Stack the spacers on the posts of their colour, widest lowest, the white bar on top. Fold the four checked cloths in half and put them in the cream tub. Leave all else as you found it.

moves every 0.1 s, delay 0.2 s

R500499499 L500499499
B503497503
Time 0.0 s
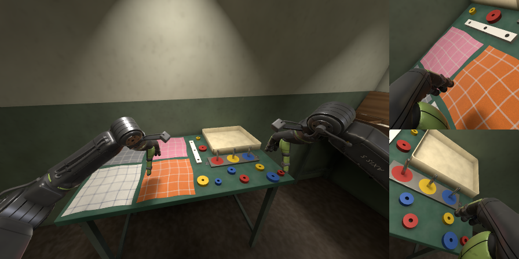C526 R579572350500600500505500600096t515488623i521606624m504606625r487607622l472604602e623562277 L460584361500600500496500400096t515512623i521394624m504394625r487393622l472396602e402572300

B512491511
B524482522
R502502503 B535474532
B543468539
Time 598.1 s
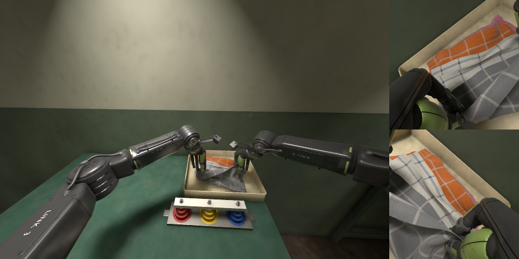C526 R555605368491599486491513599000t516547623i523552626m508551626r488547622l473549609e608541291 L512602370513597478479480404000t515459624i522449626m508449626r488453622l473451610e436561316

R497488487502500500500e505492492 L497490480e490492498
R498490487503500500500e505491492 L497492479500500501500
R497491488503499500500 L498494479
R498494488502499499500 L498500481499500500500
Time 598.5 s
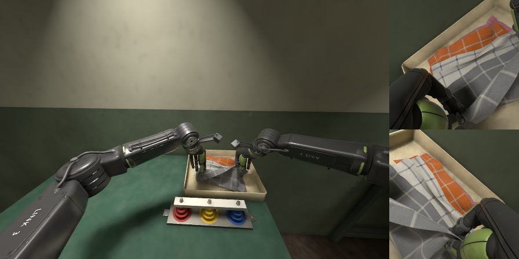C526 R554599363491599490492509599000t516546623i523552626m508551626r488547622l473549609e611537287 L511597362512597478480481404000t515459624i522449626m508449626r488453622l473451610e431557315

R498495489502500499500 L498503482
R498496491502500500500 L498505484498500500500
R498497492 L499506487498500500500
R498498494 L499507491498500500500
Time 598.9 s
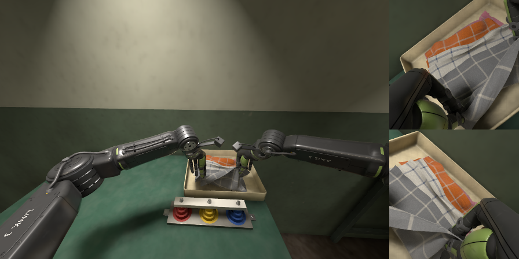C526 R553598360492599493491506599000t516546623i523552626m508551625r488547622l473549609e613536285 L511598355512597477480480404000t515459624i522449626m508449626r488453622l473451610e428558314

R498499496 L499508495498500500500
L499509497
R499500498 L499509498499500500500
R499500498 L499507498499500500500
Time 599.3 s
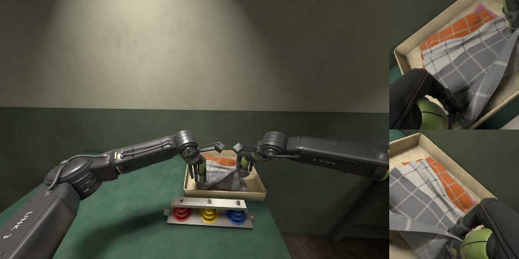C526 R553598358492599494491505599000t516546623i523552626m508551626r488547622l473549609e614536284 L511601352512596475480477405000t515459624i522449626m508449626r488453622l473451610e428560314

R499501498 L499505499499500500500
R499500499 L499503499
hold
hold
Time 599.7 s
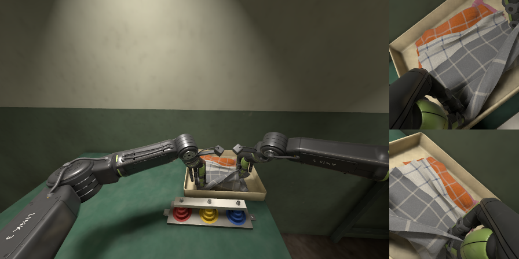C526 R553598357492599494491506599000t516546623i523552626m508551626r488547622l473549609e614537284 L511605352512596473480476405000t515459624i522449626m508449626r488453622l473451610e428562314

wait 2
R499497499502500500500 L499497501
R500495500503500500500 L499495503
R500493500503500500500 L500493504
R500492501 L500492505
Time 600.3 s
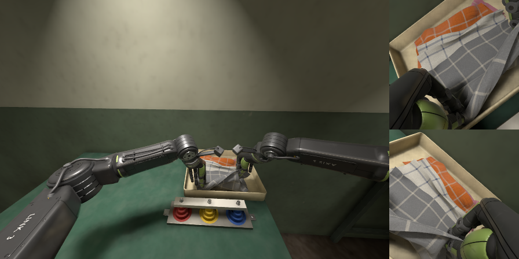C526 R553598358492600495491504600000t516546623i523552626m508551626r488547622l473549609e615536284 L511604352512596473480476405000t515459624i522449626m508449626r488453622l473451610e428562314

R500491501503500499500 L500491507501501499500
R500490502503500499500 L500490508502500499500
R499489502503500500500 L499489508
R500488503504500500500 L499488509502500500500
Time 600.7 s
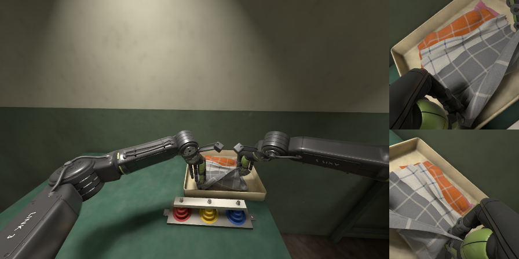C526 R553595358493600499491500600000t516546623i523552626m508551626r488547622l473549609e615536283 L511601355513596474479477405000t515459624i522449626m508449626r488453622l473451610e429560314

R500488504504500499500 L499487510502500500500
R499487505504500499500 L500486511502500499500
R499486506505500499500 L500485512502500499500
R499484507505500499500 L499484513503500500500
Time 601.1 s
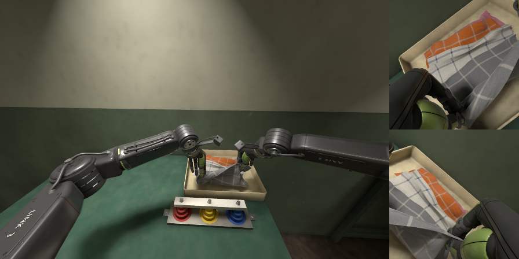C526 R553590361493600504491495600000t516546623i523552626m508551626r488547622l473549609e615534282 L511596360513596476480479404000t515459624i522449626m508449626r488453622l473451610e431558315

R499483509504500498500 L499483513503500500500
R499482510504500498500 L499482514503500499500
R499481512505500498500 L500481516
R499480514505500497500 L500481516502500500500e510486501
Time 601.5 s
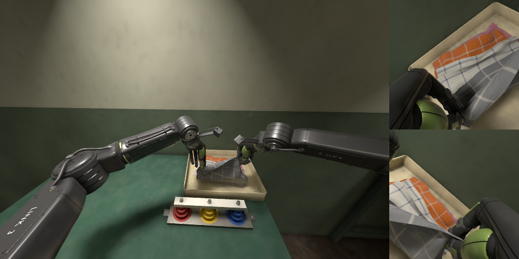C526 R554584365496599511491489599000t516546623i523552626m508551625r488547622l473549609e613532283 L511590366514597480479483404000t515459624i522449626m508449626r488453622l473451610e433554316

R499480515505500497500 L500480516503500500500
R499480515506500497500 L499480516504500499500
R499481515506501496500 L499481516503500499500
R498481516505501496500 L499481516503499500500
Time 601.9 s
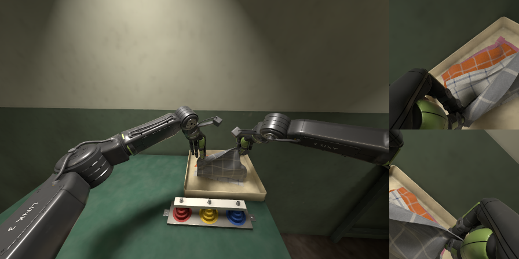C526 R554576371499598518491482598000t516546623i523552626m508551625r488547622l473549609e610530285 L512582373514598483479486403000t515459625i522449626m508449626r488453622l473451610e438550316

R498483515505501497500 L499483515504500500500
R499484514505501497500 L499484514504500499500
R499485513505500496500 L499485513504500499500
R498486512505500496500 L499485512504500500500
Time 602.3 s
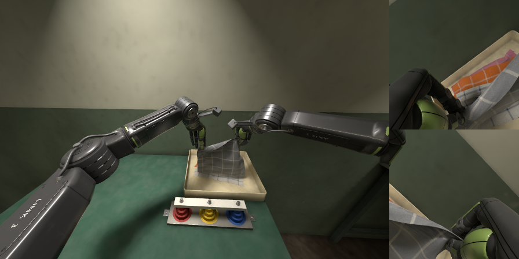C526 R554569379504597525491476597000t516546623i523552626m508551625r488547622l473549609e606527288 L512575381515598488479491403000t515459625i522449626m508449626r488453622l473451610e442546316

R498487511506501496500e489493505 L499485511505500500500
R498488511506502496500 L499487509505500500500
R498490511505501496500 L498489509504500500500
R498492511504501497500 L499491509504500499500
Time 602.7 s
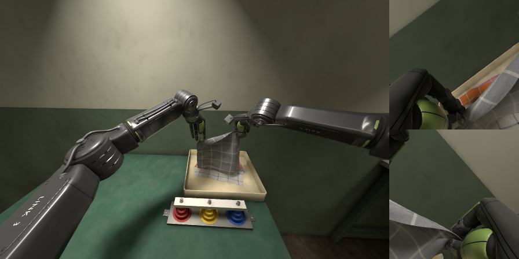C526 R554563385510594532491469595000t516546623i523552626m508551626r488547622l473549609e602525289 L512569386515599494479497402000t515459625i522449626m508449625r488453622l473451610e445543315

R499496510503501497500 L500495509504500499500
R499498510503501497500 L500498508503499500500
R499499509503501498500 L499499507502499500500
R499499508502500498500 L499499507503500500500
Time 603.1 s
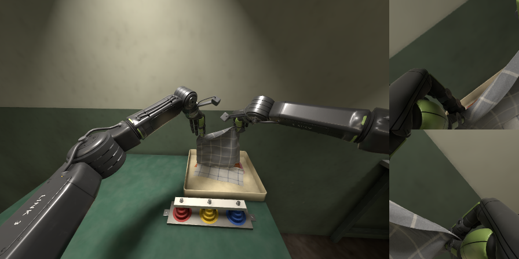C526 R554561390515592536491465593000t516546623i523552626m508551626r488547622l473549609e599524292 L512566391516599499479502402000t515459625i522449626m508449625r488453622l473451610e448542315

R499500508502500498500 L500500506
R500500507 L500500505502500500500
R500500506502501499500 L500500505
R499500506 L499500505
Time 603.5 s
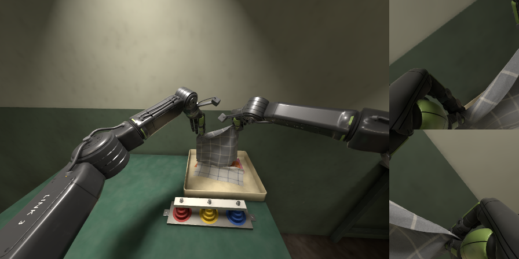C526 R554561394518591539490463592000t516546623i523552626m508551626r488547622l473549609e597525294 L512567394515599501479505402000t515459625i522449626m508449625r488453622l473451610e450543315

R499501505 L499500504501500499500
R499501503 L499500502
R499500501 L499500501501500500500
R499499500501500499500
